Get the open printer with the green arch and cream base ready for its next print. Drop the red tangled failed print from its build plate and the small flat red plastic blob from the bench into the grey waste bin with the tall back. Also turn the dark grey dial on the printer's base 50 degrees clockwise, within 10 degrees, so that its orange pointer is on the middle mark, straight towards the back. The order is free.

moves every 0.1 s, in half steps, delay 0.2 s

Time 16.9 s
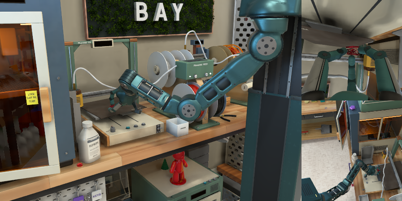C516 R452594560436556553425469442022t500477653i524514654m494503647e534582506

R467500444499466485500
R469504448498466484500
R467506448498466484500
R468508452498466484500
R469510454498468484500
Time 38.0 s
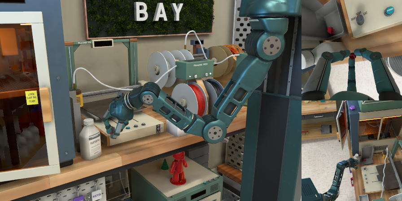C516 R458605506462589525587544477013t500487651i514508652m487508651e551597490

R432484554478506504500t500506497i496493497m501496499
R427492545478506504500i495493497m502495499
R429504532480506505500t500507497i494492496m504494498
R437514518482506504500i493491496m504494498
R451522507486504503500i493491496m503494498
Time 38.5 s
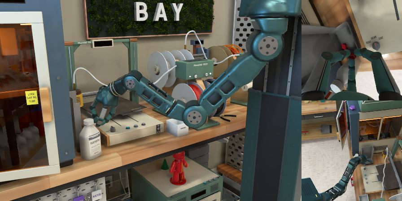C516 R441601522459591508583540461013t500487650i514508652m487508651e537585501

R467526501491502503500t500508496i493491495m503495498
R482518498494502502500i493491495m503495498
Rt500507497i495492496m501496499
Rt500505497i497494497m500497499
Ri497494497m500497499
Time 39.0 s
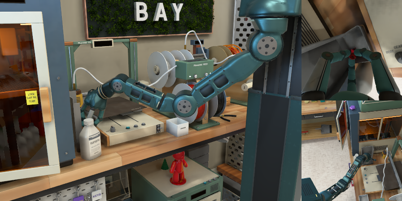C516 R429606525458591498581536453012t500487651i513508652m487507651e530577505

Rt500504498i497495498m500498499
R500498500t500501500i499498500m500499500
R500496500t500499500i500500501
Rt500499500i501500500m499500500
R500498500t500498500i501501499m498501500
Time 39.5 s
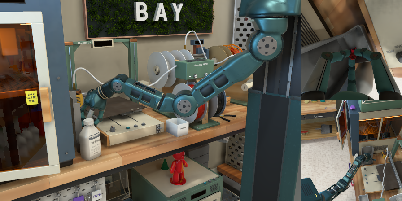C516 R429605524458591498580537453014t500487651i514508652m486508651e530577505

Rt500498500i502501499m497501500
R502496499
R507478502t500492500i507504500m493504500
R514456503t500486501i511506501m488507501
R521436505t500485501i511506501
